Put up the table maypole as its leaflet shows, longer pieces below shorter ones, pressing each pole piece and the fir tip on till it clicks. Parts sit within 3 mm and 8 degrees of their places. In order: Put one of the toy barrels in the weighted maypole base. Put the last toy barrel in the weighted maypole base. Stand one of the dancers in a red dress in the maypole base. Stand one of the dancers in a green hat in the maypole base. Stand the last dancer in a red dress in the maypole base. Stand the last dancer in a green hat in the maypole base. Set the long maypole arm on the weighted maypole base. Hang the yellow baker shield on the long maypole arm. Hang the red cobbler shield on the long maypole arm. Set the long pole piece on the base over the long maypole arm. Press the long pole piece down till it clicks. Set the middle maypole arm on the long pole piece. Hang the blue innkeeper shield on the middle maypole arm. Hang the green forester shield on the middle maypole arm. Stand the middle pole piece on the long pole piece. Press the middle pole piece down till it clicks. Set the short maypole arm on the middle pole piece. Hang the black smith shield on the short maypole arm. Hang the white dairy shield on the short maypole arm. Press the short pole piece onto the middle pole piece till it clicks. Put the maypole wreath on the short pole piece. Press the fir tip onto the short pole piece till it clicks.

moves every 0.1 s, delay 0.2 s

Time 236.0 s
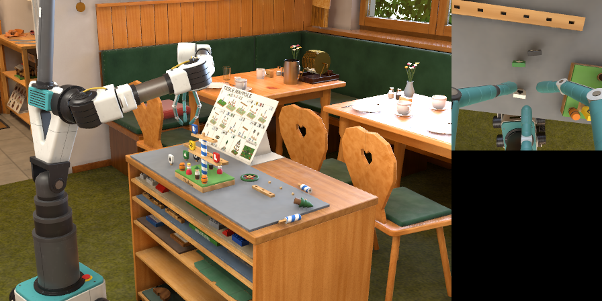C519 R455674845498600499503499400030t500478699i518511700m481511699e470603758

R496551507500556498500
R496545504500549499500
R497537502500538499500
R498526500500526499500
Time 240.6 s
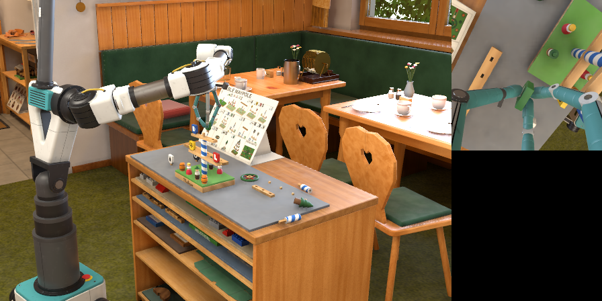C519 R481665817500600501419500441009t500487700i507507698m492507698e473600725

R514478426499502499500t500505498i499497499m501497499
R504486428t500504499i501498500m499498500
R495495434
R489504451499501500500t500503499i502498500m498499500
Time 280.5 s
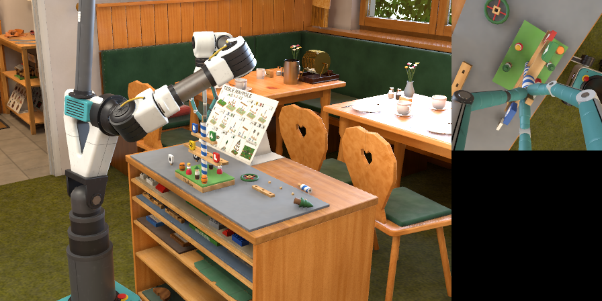C519 R477651791500600501418501443005t500494698i510502699m489503699e505579705

Rt500489500i507505500m493505500
R499499500t500480501i511508501m488508501
Rt500481501i512509501m488508501
Rt500490501m493505501
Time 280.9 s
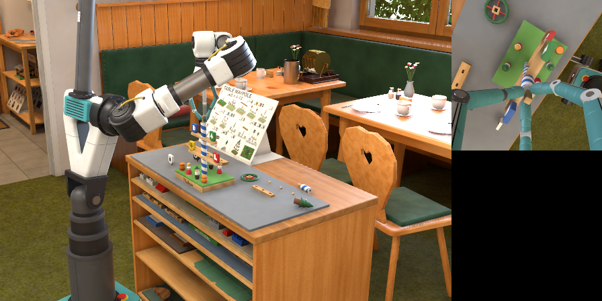C519 R477651791500600501418501443025t500481698i517508699m482509699e505579706

Ri504503500
hold
hold
hold
R498493500
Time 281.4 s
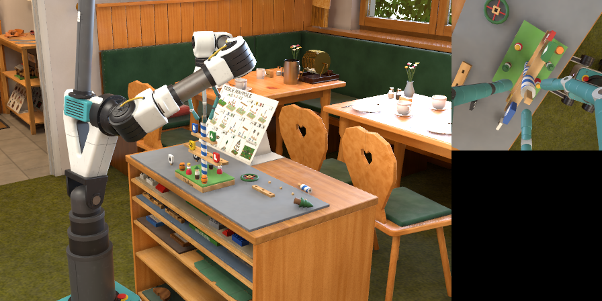C519 R477651791500600501418501443044t500471699i525514700m475514700e505579706

R498483500
R501469498
R506457496e493487491
R519463488
R537485478
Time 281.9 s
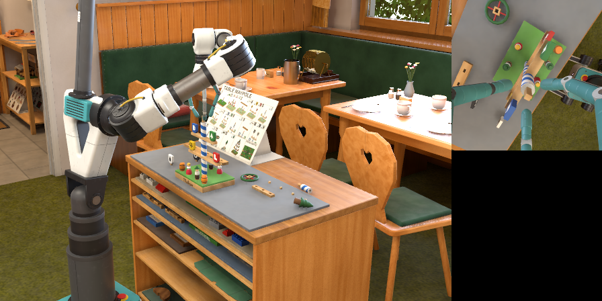C519 R477645791500600501418501443044t500471699i525514700m475514700e504577705

R552511469
R560529464
R560539464e515532458
R557545465
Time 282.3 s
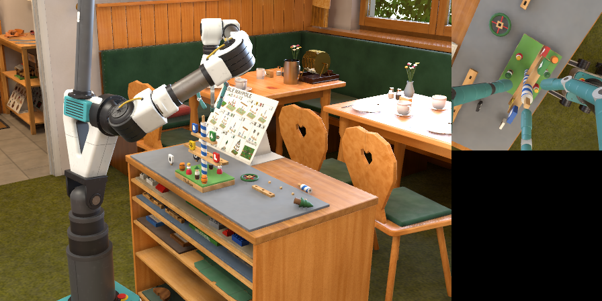C519 R490642784500600501418501443044t500471699i525514700m475514700e507581694

R553550467
R550555469499500499500
R548558472
R544562473
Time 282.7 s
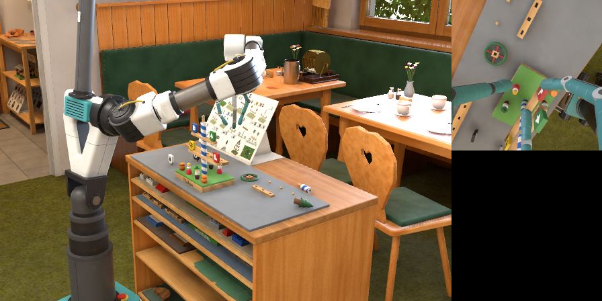C519 R509657772499600501418500443044t500471699i525514700m475514700e511592681

R540565476e505530480
R534569478
R528571483
R520570487
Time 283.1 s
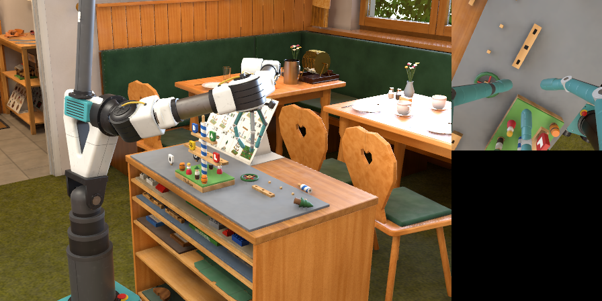C519 R524678764500600501418500443044t500471699i525514700m475514700e513602674

R513563491500499499500
R507550495
R502534498e503511505
R500518499
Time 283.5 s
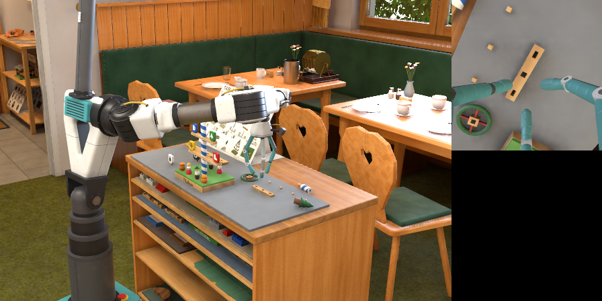C519 R531700760500600500418500443044t500471699i525514700m475514700e514611674

hold
hold
hold
hold
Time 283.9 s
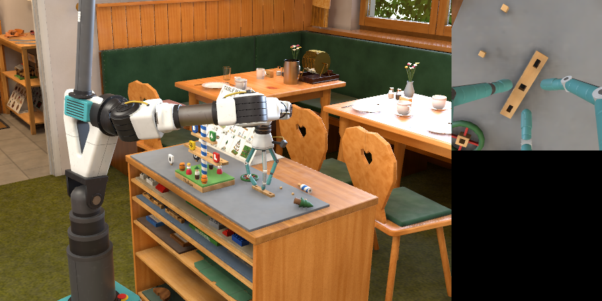C519 R532707759500600500418501443044t500471699i525514700m475514700e514611674

hold
hold
hold
R499499501
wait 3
R499505500499500500500
R499511500
R499514500
